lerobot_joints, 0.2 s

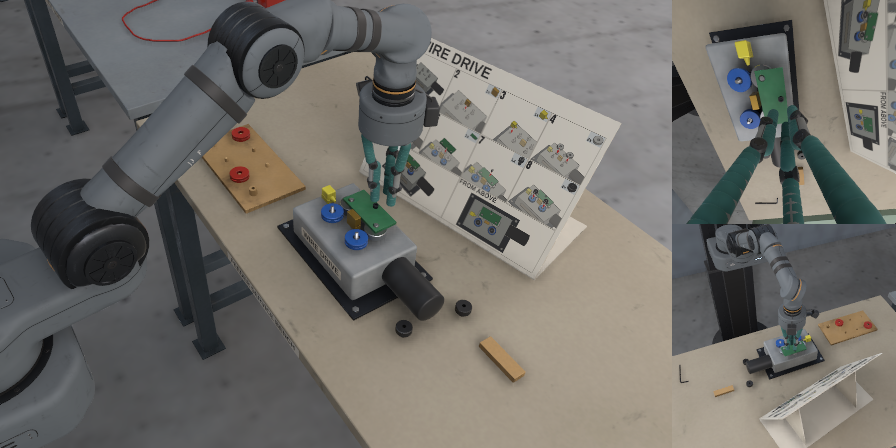R joints -5 -1 50 62 -23 80 37, 688 63 138, 1 0 -100, 81 58 1, 18. Torso joints 801. Base. Camera 161 -584 877, 39 60 -70, 84 -54 2
{"j1.pos": -4.9, "j2.pos": -1.0, "j3.pos": 50.1, "j4.pos": 61.6, "j5.pos": -22.7, "j6.pos": 80.2, "j7.pos": 37.3, "grip.pos": 14, "t1.pos": 801.3, "forward.pos": 0.0, "left.pos": 0.0, "turn_left.pos": 0.0}

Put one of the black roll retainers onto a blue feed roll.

{"j1.pos": -1.2, "j2.pos": -1.2, "j3.pos": 52.2, "j4.pos": 58.4, "j5.pos": -23.4, "j6.pos": 82.3, "j7.pos": 25.1, "grip.pos": 40, "t1.pos": 801.2, "forward.pos": 0.0, "left.pos": -0.2, "turn_left.pos": 0.0}
